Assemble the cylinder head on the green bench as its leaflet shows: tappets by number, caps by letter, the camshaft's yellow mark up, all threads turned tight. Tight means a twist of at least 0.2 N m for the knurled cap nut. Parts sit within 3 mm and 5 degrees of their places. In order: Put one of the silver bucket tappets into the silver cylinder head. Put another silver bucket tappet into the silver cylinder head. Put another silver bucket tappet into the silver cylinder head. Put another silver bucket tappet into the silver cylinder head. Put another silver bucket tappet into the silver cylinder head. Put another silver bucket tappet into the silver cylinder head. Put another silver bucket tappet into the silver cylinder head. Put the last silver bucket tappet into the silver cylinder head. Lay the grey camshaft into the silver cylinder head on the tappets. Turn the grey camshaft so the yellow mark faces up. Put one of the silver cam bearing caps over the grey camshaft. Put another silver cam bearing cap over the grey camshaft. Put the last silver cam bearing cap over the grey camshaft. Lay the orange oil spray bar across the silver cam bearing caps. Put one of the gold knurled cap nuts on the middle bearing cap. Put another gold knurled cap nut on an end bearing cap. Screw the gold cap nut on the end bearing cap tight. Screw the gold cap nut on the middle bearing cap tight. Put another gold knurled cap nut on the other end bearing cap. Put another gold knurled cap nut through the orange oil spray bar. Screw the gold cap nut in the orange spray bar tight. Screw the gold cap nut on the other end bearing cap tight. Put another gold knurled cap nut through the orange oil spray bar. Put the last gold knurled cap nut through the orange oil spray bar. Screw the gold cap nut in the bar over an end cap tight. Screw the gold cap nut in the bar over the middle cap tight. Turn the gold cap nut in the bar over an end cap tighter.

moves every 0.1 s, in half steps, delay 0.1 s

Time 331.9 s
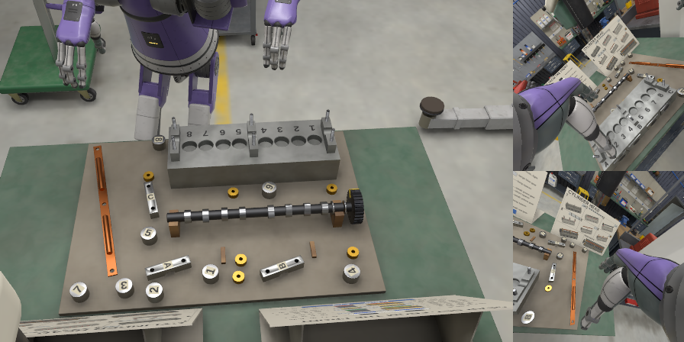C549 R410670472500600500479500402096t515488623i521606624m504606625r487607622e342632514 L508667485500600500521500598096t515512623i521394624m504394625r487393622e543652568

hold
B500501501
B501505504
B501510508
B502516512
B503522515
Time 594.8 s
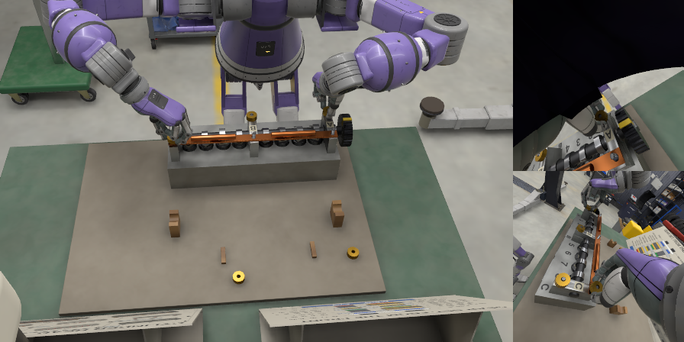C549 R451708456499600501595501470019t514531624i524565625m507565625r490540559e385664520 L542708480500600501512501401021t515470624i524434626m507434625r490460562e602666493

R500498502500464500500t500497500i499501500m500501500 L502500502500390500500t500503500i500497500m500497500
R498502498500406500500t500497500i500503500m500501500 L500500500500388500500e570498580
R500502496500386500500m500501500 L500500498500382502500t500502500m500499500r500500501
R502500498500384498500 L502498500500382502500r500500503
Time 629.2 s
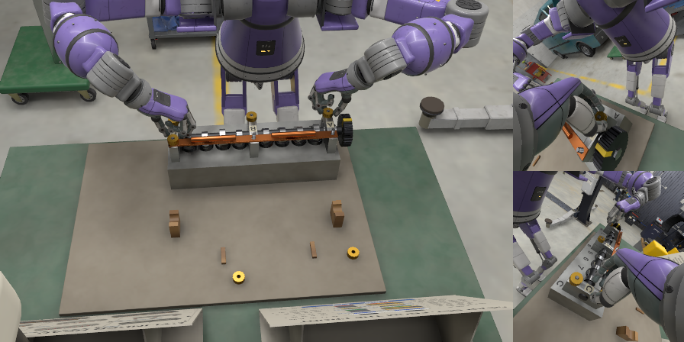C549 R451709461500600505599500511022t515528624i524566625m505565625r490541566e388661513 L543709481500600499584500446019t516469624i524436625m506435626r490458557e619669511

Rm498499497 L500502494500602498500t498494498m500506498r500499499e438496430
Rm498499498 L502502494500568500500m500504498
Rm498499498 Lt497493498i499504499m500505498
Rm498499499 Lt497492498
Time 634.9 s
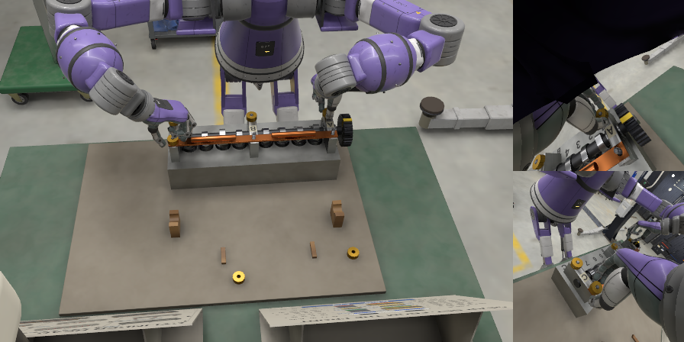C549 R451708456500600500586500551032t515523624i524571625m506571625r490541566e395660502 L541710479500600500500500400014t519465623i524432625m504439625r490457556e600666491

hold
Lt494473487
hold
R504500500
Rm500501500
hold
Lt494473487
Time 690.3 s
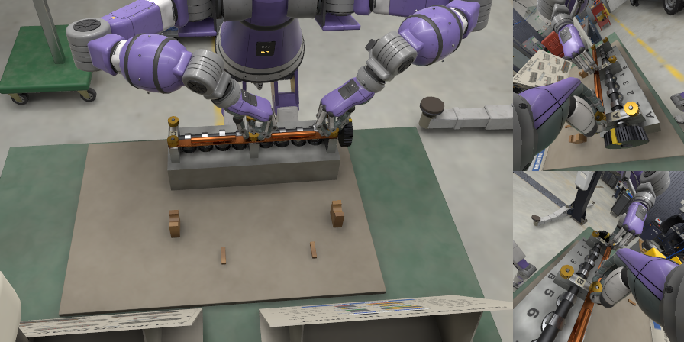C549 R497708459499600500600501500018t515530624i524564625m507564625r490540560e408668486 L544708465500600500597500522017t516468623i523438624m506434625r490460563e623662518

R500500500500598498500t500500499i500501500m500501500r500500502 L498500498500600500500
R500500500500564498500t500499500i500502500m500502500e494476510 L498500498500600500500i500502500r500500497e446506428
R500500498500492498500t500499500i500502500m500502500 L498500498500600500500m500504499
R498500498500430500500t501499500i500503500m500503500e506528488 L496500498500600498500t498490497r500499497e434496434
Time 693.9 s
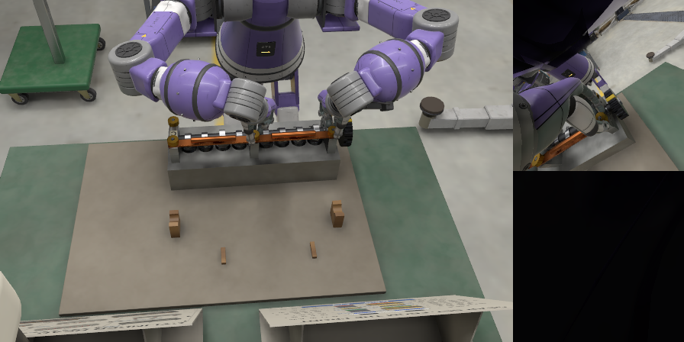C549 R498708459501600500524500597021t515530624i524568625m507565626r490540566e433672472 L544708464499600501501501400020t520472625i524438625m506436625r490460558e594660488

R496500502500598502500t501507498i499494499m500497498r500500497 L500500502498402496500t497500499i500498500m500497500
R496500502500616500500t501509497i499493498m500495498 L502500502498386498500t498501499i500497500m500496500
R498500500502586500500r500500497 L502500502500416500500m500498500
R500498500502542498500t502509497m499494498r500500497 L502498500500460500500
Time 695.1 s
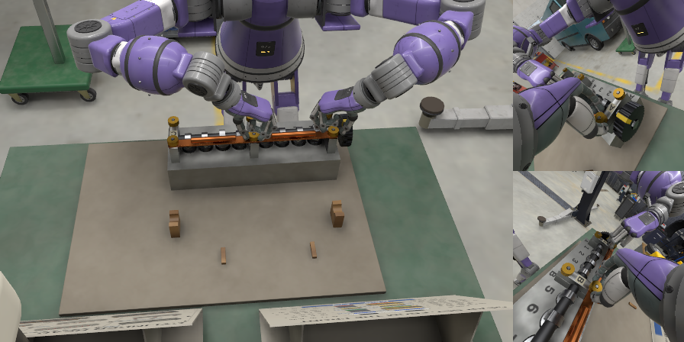C549 R497708459499600500600501506018t514532624i524566626m506564625r490542556e409668486 L544708465501600501596500471027t517475624i524434625m506431625r490460560e614659505

R500500502500602498500t501500500i500501500m500501500r500499501e477466527 L500500500498398502500t498500500r500500505e540488569
R502498502500584498500t501499500 L500500500498402502500t499498500i500502500m500503500r500500504
R502498500500518498500t501499500i500502500m500502500r500500501 L500500502500408502500t499496500m500504500
R502500498500454500500t501499500i500503500m500503500 L500500502500412502500m500504500
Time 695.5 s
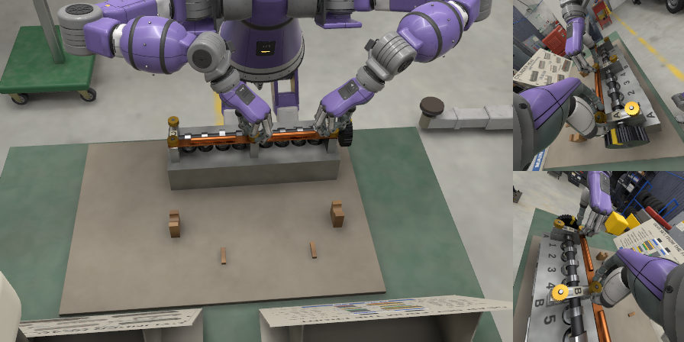C549 R497708460500600500585500447021t514529624i524566626m506565625r490541557e404661491 L544708465500600500591500541026t515474624i524433625m506433625r490460566e622656519

R500502496500420500500t501498500i500503500m500503500e510538484 L498500500500446502500t500497501i500503501m500499500e508504514
R500502498500410500500t500498500i500503500 L500500500498510500500t500497501m500500499e506524498
R500502498502410500500t500498500i500501500r500499502e535540465 L504502498500564498500t500497500i500504500e499546478
R502500498502404500500t500498500m500501500r500499505 L504500498500592498500t500496498i499502499m500505499r500500499
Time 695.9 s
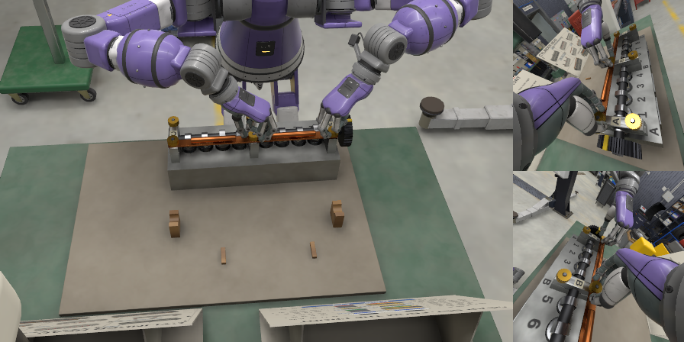C549 R497708459500600499600500500027t515527624i524570626m506568625r490542557e406667489 L543708465500600500582500557021t515470625i524437626m506432625r490460566e624657522

R502502498502394500500i500499500r500499506 L500502498502606500500t500492498i499503499m500508499r500500497
R500500498500388500500r500500505e584512443 L498500498500614500500t500489497i499505498m500509498
R500500500500386500500t500501500i500498499r500500504 L500500498500614502500m500507498r500500497
R502500500500384502500t500504500i500494499m501496500e599496453 L500500498500618500500r500500497
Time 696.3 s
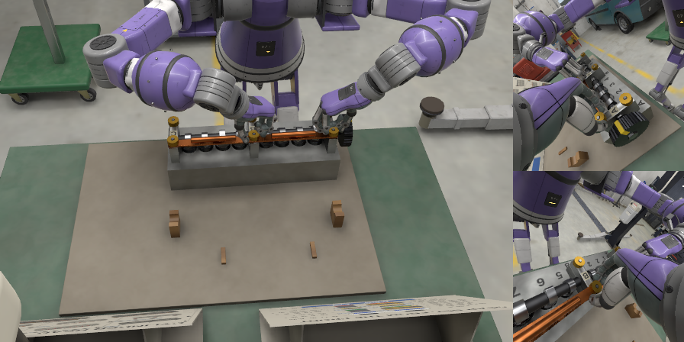C549 R497708459501600500574499568028t515526624i524569626m506569625r490541564e419673479 L544708465500600500599500486017t517469624i523439625m506436625r490460564e619663512

R502500500500384502500i500495500e599486461 L498500498500620500500r500500497
R500500498500450502500t500504500m500496500e544474485 L496500498500616500500t497489497i500502500r500500497
R498500500498540502500t500504500i500501500m500496500 L494500500500616498500t497490497i500501500
R494500500498598502500t500502499i499498499m500499500e417490534 L492500500498618496500t498495499m500502500r500499500e418494438
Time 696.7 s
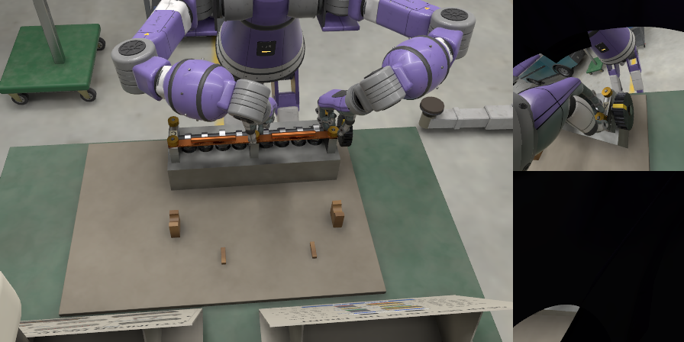C549 R498708459501600501529499596021t515530624i524566626m506565625r490540566e435671472 L544708464499600500557501418017t518470625i524439625m506436625r490460560e606665496

R492500500500616502500t501506498i499495499m500498499r500500498 L492500500500616496500t499500500i500499500m500499500r500500502e425488452
R496500502500618500500t502509497i499494498m500497498r500500497 L494500500500552498500t499500500m500498500e463486479
R498500502498620500500m499495498 L496500502500464498500t498500500i500498500m500497500
R498500502500618500500t502509498i499494498m499494498r500500497 L500500502498406498500t498500499i500498499m500496500
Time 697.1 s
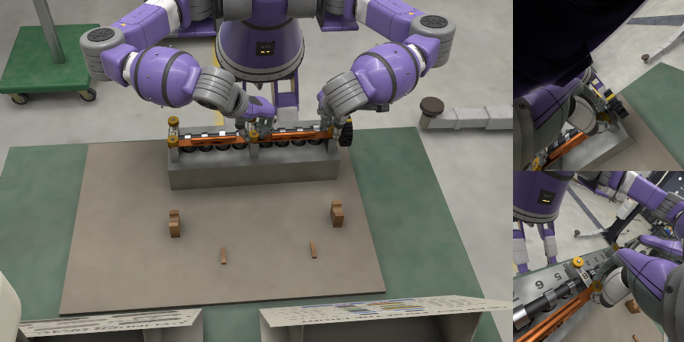C549 R497708459499600500589501546018t515531623i524566625m507564625r490541563e417669480 L543708464499600501507501400022t520473625i524437625m506435625r490460561e593664487

R500498502500608498500r500500497e444464552 L504500502500396498500t498501499i500497499m500496500e567502548
R500498502500602498500t501505499i499497500m500497499r500500499 L504502500500398498500i500498500
R500498502498598498500t500501500i500501500m501501500r500500502e477456531 L502500500500400500500m500499500e568496560
R500498502498588498500t500500499i500501500m501502500 L502500500498402500500
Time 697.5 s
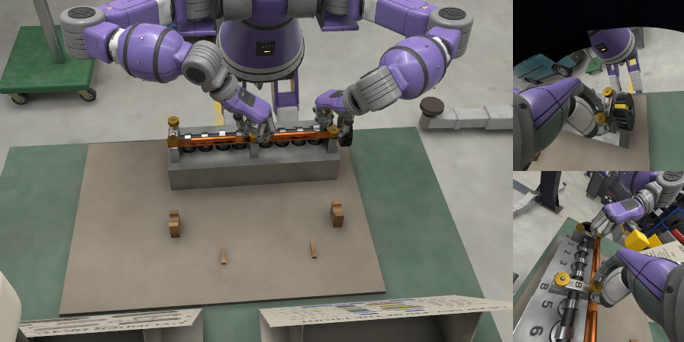C549 R497708459499600500596501472018t515531624i524566625m506563625r490541561e405662490 L543708464501600501571500430027t517475624i524435624m506431625r490460561e605664496

R502498500500526498500t500499500i500502500m500503500 L502500502500406500500e560492568
R502500500500456500500t501499500i500502500 L502500502500408500500i500499500
R500502498500416500500m500502500e511546480 L502500500498404500500t499500500i500498500r500500502
R500502498500400500500i500500499e523566465 L502500500498398500500t498500500i500497501r500500503
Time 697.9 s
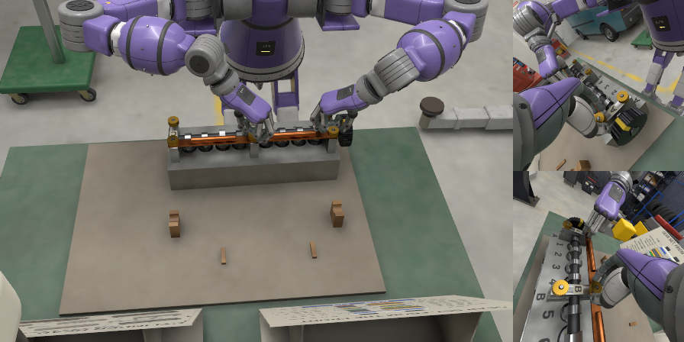C549 R497708459499600499595500468023t515528624i524568625m506567625r490541563e404659492 L544708465501600501599500489027t517475624i524434624m506431625r490460562e617663509

R500500498502398500500i500499500 L500500502498398502500t498496500i500502501m500503500r500500504
R500500498502400500500t500499500 L500500502498400502500t499495500m500505500e521478549
R502500498502402500500t500498500r500500501 L500498502498406502500i500505500
R502500500500406500500i500501500m500501500 L500498500498460500500t499500500i500501500m500501500
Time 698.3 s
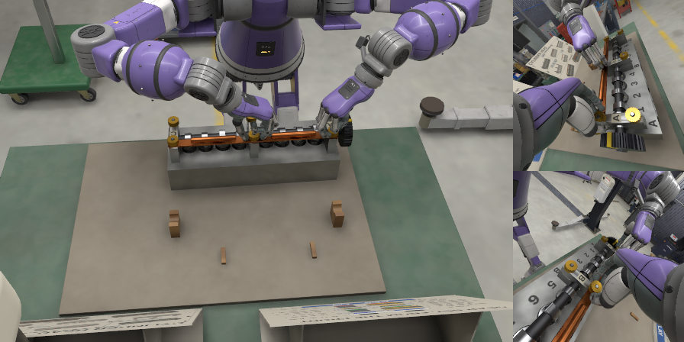C549 R497708459500600500593500537024t515528624i524568625m506567625r490541563e411670484 L544708465500600501582500557022t515471624i524435625m506433626r490460566e624660521

R502500500500406500500e575506456 L500500500500530500500t500497499i499502499m500503498r500500499
R502500498500404502500t500503500i500497500m500497500r500500502 L502502498500580500500t500493498i499503499m500505498r500500497e493534472
R502500498500396502500i500496500 L502500498500602500500t501490497i499504499m500506498
R502500500500414502500t500503500i500496500m500496500e575482472 L502500498500614500500r500500497
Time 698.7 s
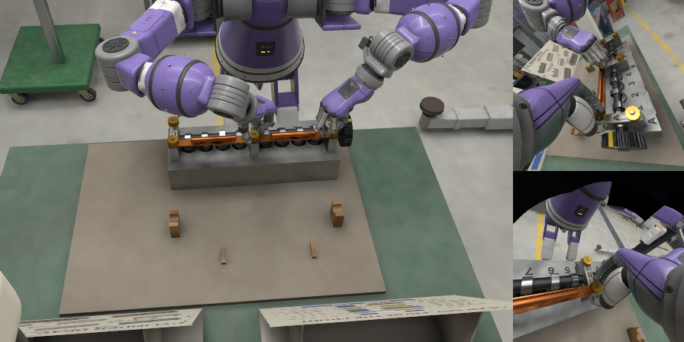C549 R497708459501600500548500588024t515528624i524567625m506567625r490540565e426671475 L544708465500600501593500536018t516469624i523438625m506434625r490460564e623661520

R500502500500494502500t500503500i499501500m500496500e502474502 L500500498500616500500i500504499m500506498r500500497
R496500500498572502500t500501500i499499500m499500500e437490526 L498500498500618500500t499492498
R494500500500612502500t501505499i499496499m500499499r500500498 L496500498500618500500t498492498r500500497
R496500500500620500500t501509497i499493498m500496498r500500497 L496500500500610500500t497491498
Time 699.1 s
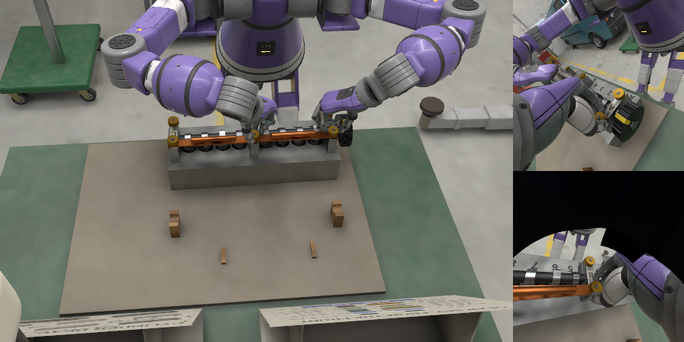C549 R498708459500600499554500584021t515530624i524567626m506565625r490541566e429669474 L544708465500600501590500456017t519469624i524439625m506435625r490460561e615665506

R498500500500620500500e408488557 L496500498500584500500t494491497m500503499r500499497
R498498502500606498500t501509498i499494499m500495499r500500497 L494500498500554498500
R500498502500562496500r500500497 L494500498498526498500t492491497i500501500r500499498e477488483
R500498500 L494500498498510498500t491491497r500499499
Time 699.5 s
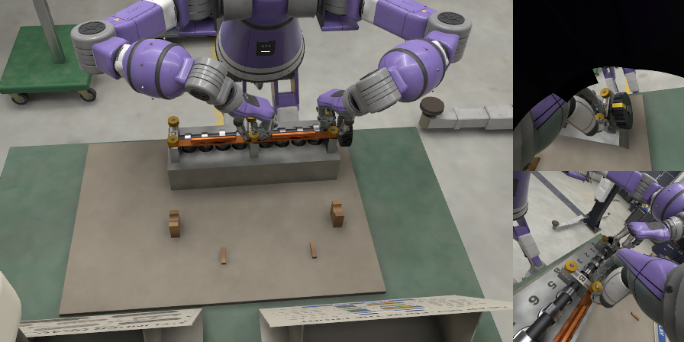C549 R497708459499600500597501523018t514530624i524564625m506564625r490541562e411668484 L544708465499600501556501417016t521469624i524440624m506437624r490459557e604667495

Ri500496499m500497499r500501497 Lt490491497
Rt502507498i500498499m500499499 L494500498m500501500r500499499
Rt502509498i499497499m500498499r500501497 Lt494494499
Rt502510497i499496499m500497499 Lt499499500i500501500m500501500r500501500
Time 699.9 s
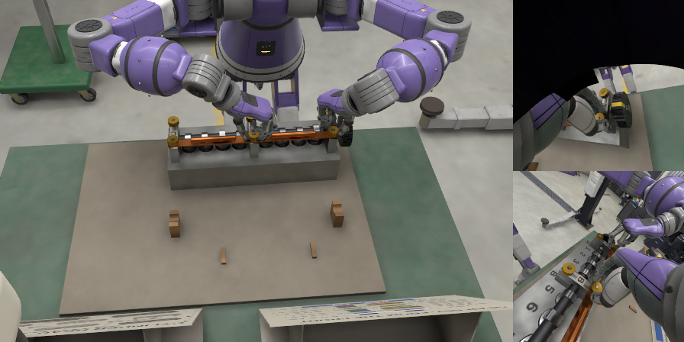C549 R497708459500600500598500519019t514530624i524564625m506564625r490542559e409667486 L544708465500600501554501416016t520469624i524440625m506436625r490458556e603665494

Rr500501498 Lt500501500i500499500m500499500r500501501
Rt502507498i499497499m500498499 Lt499501500i500498500
Rr500501499 Lt498502500i500497500m500497500
Li500497500m500497500
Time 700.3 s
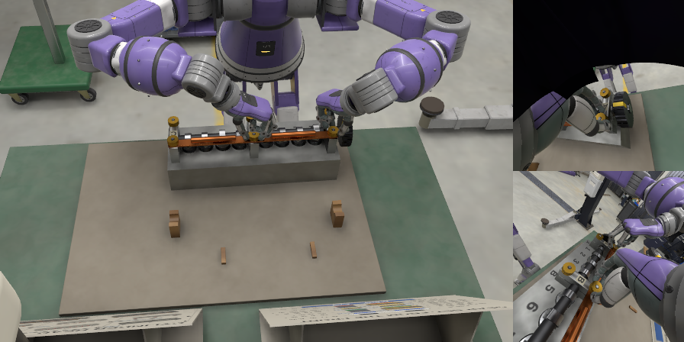C549 R497708459500600500598500519019t514531624i524565625m507564625r490543556e409668486 L544708464499600501554501416020t523472624i524439625m506436625r490459557e603665494

Lt498502499i500497500
Lt498501499
Lt498501499
hold
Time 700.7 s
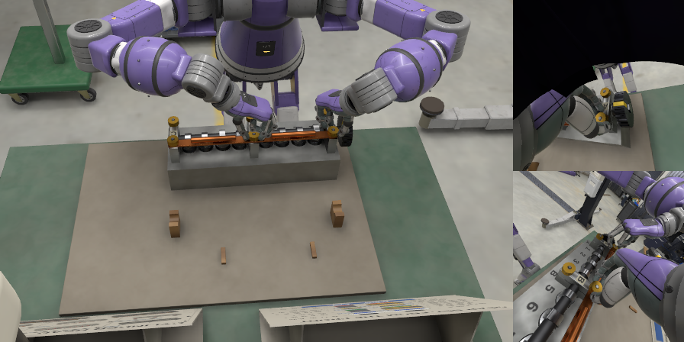C549 R497708459500600500598500519019t515531624i524565625m507564625r490543556e409668486 L543708464500600500554500416025t521474624i524435625m507433625r490459557e603665494

L500500500500498500500
L500498500500494500500t500499500
L500498500500492500500
L500498500500494500500
hold
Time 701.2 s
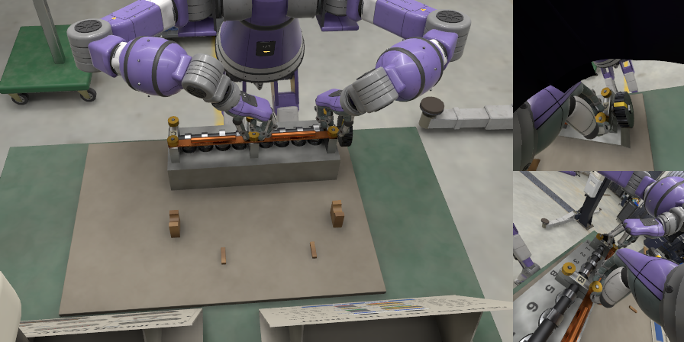C549 R497708459500600500598500519019t515531624i524565625m507564625r490543556e409668486 L543708464500600500557500418025t520475623i524435625m507433625r490459557e604665494

hold
Lt495502501i500502501m500503501r500501509
Li500503501m500504501
Li500504500m500504500
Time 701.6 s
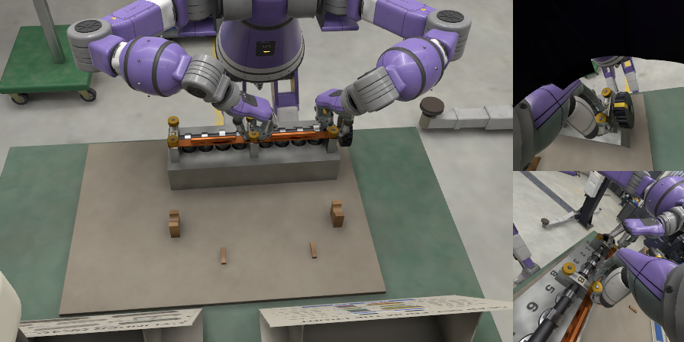C549 R497708459500600500598500519019t515531624i524565625m506564625r490543556e409668486 L543708464500600500558500419025t518476624i524436625m506434625r490460562e604665494

Li500504500m500506500
Lt500494499i500503499m500503499
Lt501482496i499507498m499506497r500500498
Lt502472491i498512495m499511494r500500497
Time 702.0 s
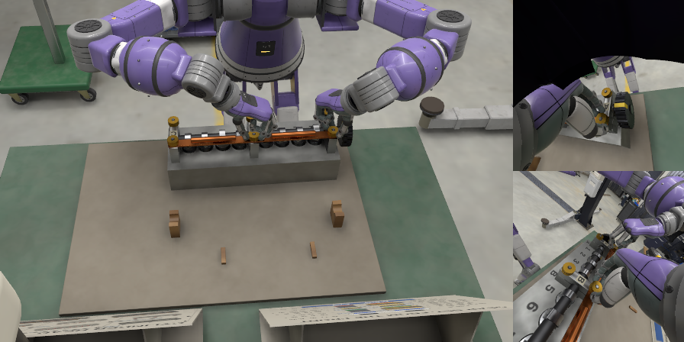C549 R497708459500600500598500519019t515531624i524565625m507564625r490543556e409668486 L543708464500600500558500419020t516475624i524440625m506439625r490460566e604665494

Lt503468487i497515494m499514493
L500500500500504500500t503469488i497516494r500500497
L500500500500518500500t503469487i497517493m499515493r500500497
L498500502500532500500
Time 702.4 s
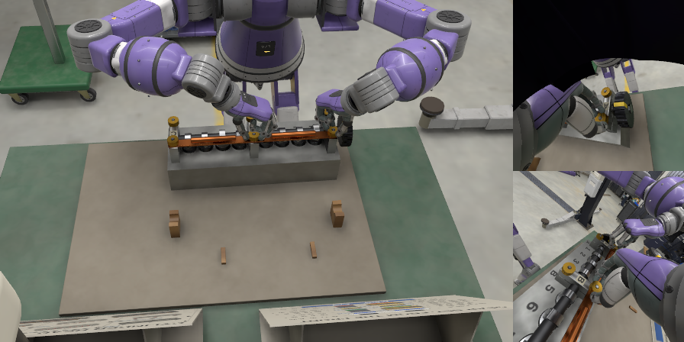C549 R497708459500600500598500519019t515531624i524565625m506564625r490543556e409668486 L544708464500600500556500417016t516471624i524440625m506440624r490459562e604665494

L498500502500540500500r500500497
L498500500500540500500t501469487m501513494
L498500502500540498500
L498500502500540498500t498469488r500499498e474486485
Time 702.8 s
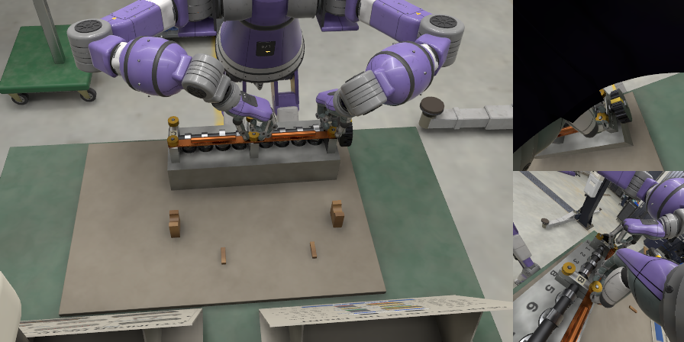C549 R497708459500600500598500519019t515530624i524565625m507564625r490543556e409667486 L543708464500600500532500405015t519471624i525441625m504441624r490459559e599666490

L498500502500542500500e474474487
L498500502500542500500e474462491
L498500502500542500500t497470488r500499499e474460493
L498500500500536498500t495471489i495516494m501511495e474462493
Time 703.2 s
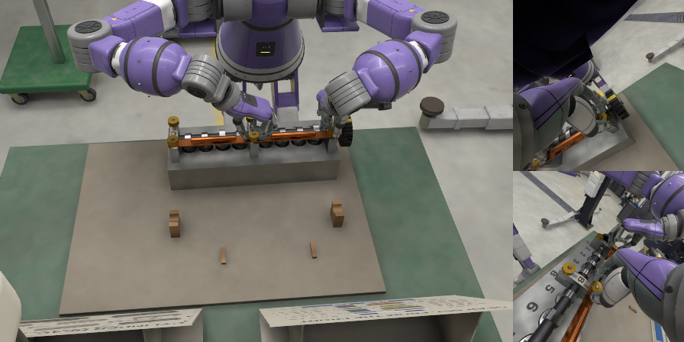C549 R497708459500600500598500519019t515530624i524565625m506564625r490543556e409668486 L543708464500600500504500400015t520471624i526441625m505442624r490458557e594662488

L498500502500524498500t494472489i495516494r499499499
Lt493473489m500510495
Lt492474490m500510495
L500500500
